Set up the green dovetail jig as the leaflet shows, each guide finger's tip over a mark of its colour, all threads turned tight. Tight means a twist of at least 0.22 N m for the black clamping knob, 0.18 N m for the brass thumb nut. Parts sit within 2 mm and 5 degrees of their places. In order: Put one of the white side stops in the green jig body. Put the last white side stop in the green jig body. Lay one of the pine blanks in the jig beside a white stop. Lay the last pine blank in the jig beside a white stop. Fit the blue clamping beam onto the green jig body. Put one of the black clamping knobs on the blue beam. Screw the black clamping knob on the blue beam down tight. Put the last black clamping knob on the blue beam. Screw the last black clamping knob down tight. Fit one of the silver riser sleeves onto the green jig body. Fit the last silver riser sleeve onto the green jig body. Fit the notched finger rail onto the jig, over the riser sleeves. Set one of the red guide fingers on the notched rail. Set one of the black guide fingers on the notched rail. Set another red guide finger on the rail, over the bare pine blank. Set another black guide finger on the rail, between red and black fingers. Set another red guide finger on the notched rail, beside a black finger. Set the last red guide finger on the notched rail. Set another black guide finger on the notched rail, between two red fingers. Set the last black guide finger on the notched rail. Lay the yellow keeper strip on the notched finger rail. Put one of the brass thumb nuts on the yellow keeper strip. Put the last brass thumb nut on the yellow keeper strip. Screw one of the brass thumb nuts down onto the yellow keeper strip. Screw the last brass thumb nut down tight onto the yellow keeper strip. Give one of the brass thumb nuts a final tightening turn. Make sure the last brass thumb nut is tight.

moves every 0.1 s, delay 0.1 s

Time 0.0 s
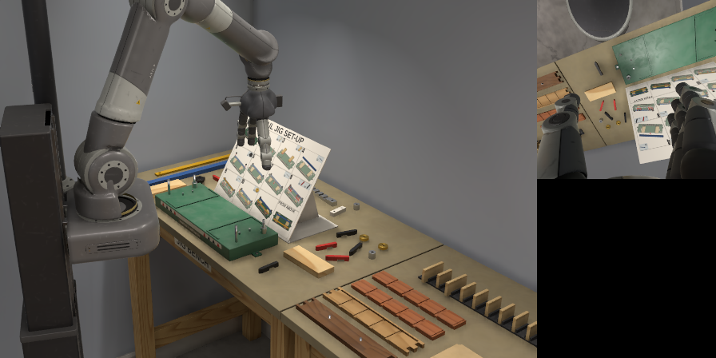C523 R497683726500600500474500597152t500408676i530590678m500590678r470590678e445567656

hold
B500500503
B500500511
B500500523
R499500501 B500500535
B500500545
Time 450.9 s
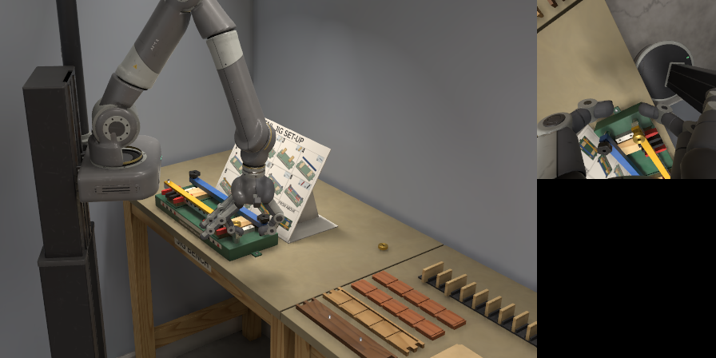C523 R495730693495600500401495489037t500468658i530624657m500529660r470625657e454574718

R545509516500496499500
R545509516500496499500
R545509516500496499500
R546509516500496499500
R546510516500496499500e521522505
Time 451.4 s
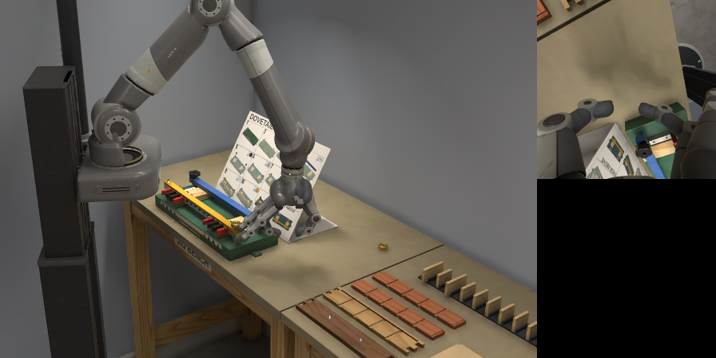C523 R520735702495600500402495482037t500468658i530624657m500529660r470625657e468585726

R545510516500496499500e521523504
R545509515500496499500
R545509516501496498500
R545510517501496498500
R545510516500496499500
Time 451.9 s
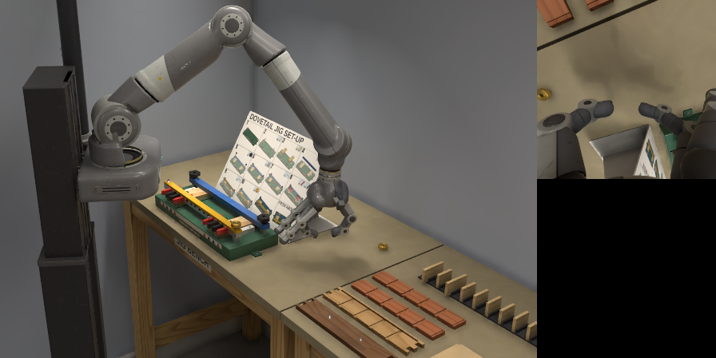C523 R545740711496600500403496475037t500468658i530624657m500529660r470625657e480600730

R546509516500496499500
R546509516500496499500
R545510515500496499500
R543510514500497498500
R540509514500497498500
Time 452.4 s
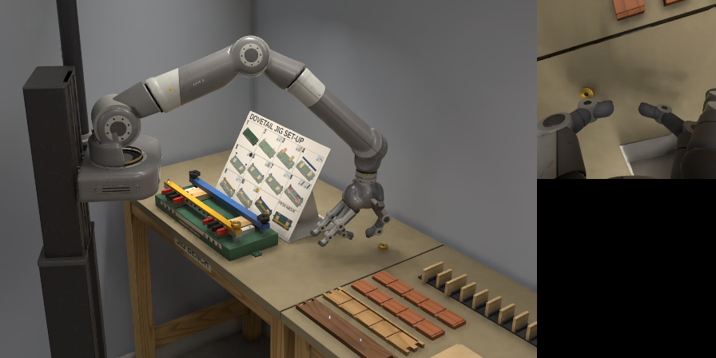C523 R571746720496600499406495468037t500468658i530624657m500529660r470625657e491620733

R534508512500497499500
R528509509501497499500
R519510505
R511510503
R505506501
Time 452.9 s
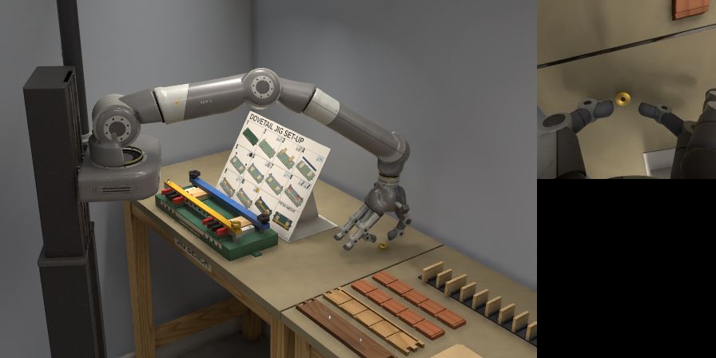C523 R586751726496600499407496463037t500468658i530624657m500529660r470624657e498641731

hold
hold
hold
R500506500
R500512500
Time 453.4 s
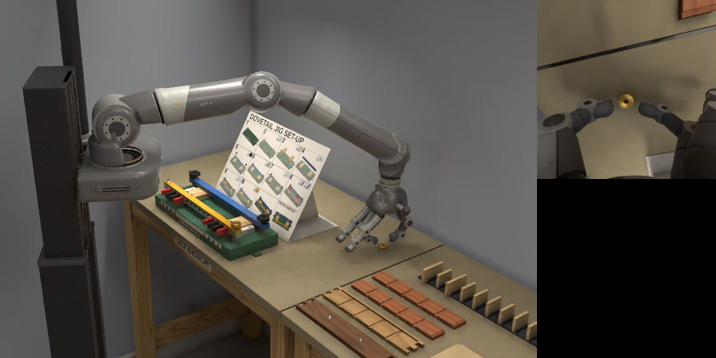C523 R587752726497600499407497463037t500468658i530624657m500529660r470624657e498643730

R500513499
R500509500
R499507500
R500506500
hold
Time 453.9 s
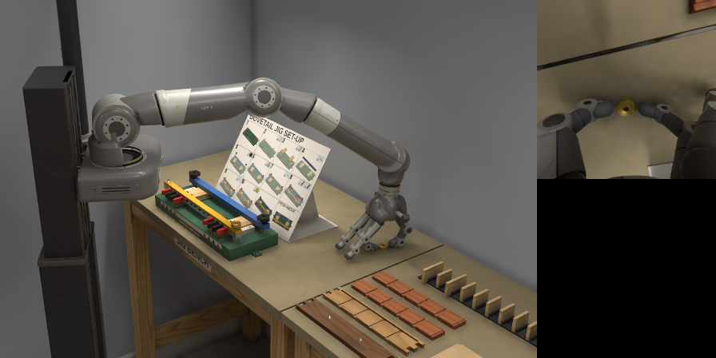C523 R587758726497600499407497463037t500469657i530624657m500529660r470624657e499647730

hold
R499502500499500500500t500503501m500496500
Rt500504501
Rt500504501m500496500
Rt500503501m500496500
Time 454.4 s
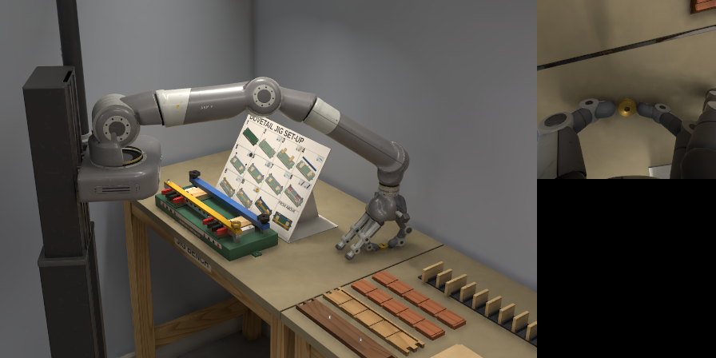C523 R587758726498600499407498463031t500471657i530624657m500526660r470624657e499647730

Rt500503501m500496500
Rm500496501
Rt500503500m500495500
Rt500501499m500496498
Rt500507497i500495505m500487493r500497503
Rt500512494i500493506m500479488r500493506
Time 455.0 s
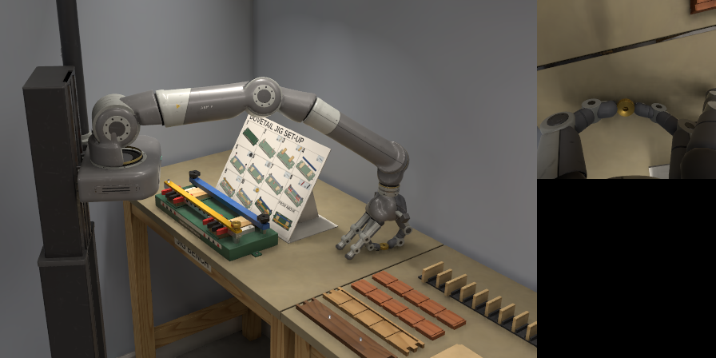C523 R587758726498600499407497463024t500474657i530624657m500521660r470624657e499647730

Rt500514493i500493506m500478487r500491507
R499499499t500516494i500492506m500477488r500492506
R499495499i500492506r500492506
R500492500i500492506r500492506
R500491500i500492505m500476486r500492505
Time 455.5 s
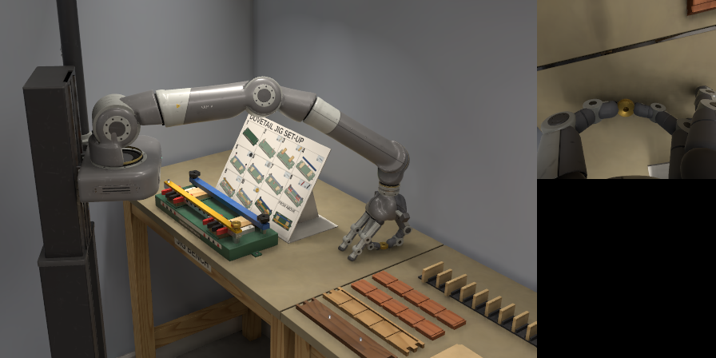C523 R586757726497600498407497463021t500476657i530613667m500520659r470613667e499646730

R500490500i500493505r500492505
R501490500t500514493i500494503r500493504
R500492500i500496502r500493504
R500495500
Ri500496502r500496502
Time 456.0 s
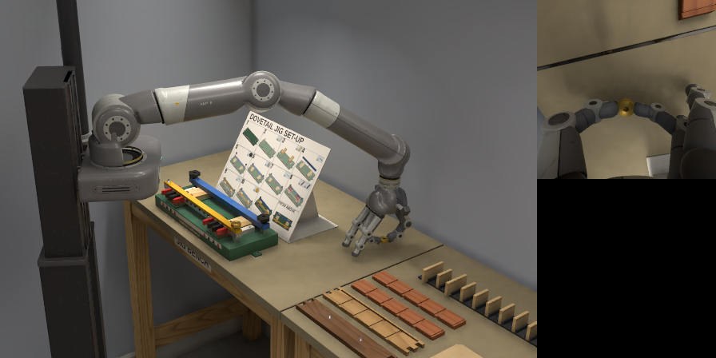C523 R587752726497600498407497463021t500476657i530603673m500520660r470601674e498643731

hold
hold
Ri500497501r500498501
R498498499500498500500
R490491498501491500500i500497501r500498501
R481483498501483500500i500497501
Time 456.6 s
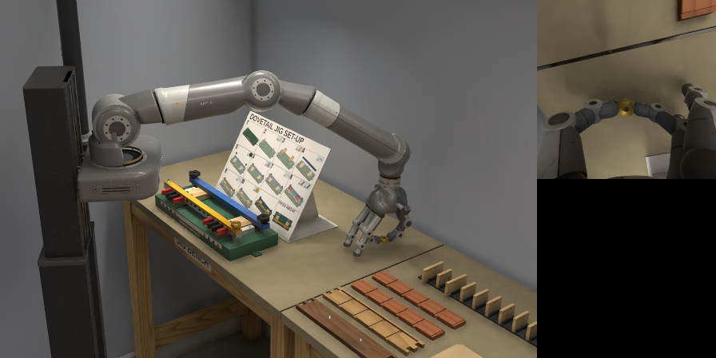C523 R586752726497600498407497462021t500476657i530598675m500520660r470598675e498642731

R470476497502475500500
R462473496502467501500e482443492
R459472495502463501500e478443487
R457471495502462501500e476447486
R456471496502462501500e474451484
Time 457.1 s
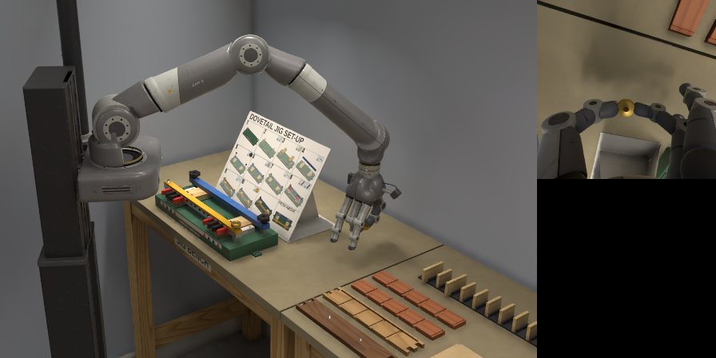C523 R569739723498600501439499421021t500476657i530595676m500520660r470597676e490614728

R456471496502461501500e472455482
R456471496502461501500e470459481
R456473497502462500500
R455476503502462500500
R454479510501461501500
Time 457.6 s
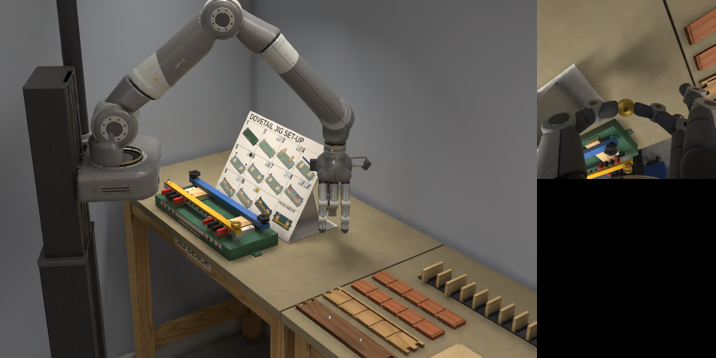C523 R545724721498600502510503400021t500476657i530595676m500520660r470597676e472589718

R455485517501462501500
R455489521501464500500
R455490523501465500500
R455490524500465500500
R456491525500465501500
